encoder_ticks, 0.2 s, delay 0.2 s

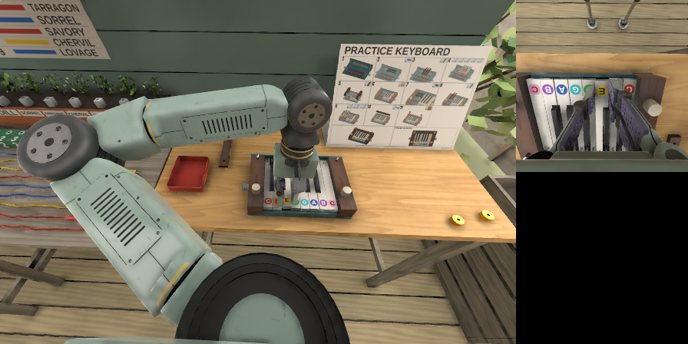R joints -59 100 72 137 65 95 99, 504 -60 59, -9 1 -100, 0 100 1, 21. Torso joints 573. Base. Camera 231 3 496, 62 2 -78, 4 -100 0
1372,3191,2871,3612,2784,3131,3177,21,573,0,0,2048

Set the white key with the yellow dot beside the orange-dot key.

1372,3189,2876,3614,2789,3129,3177,0,573,0,0,2048
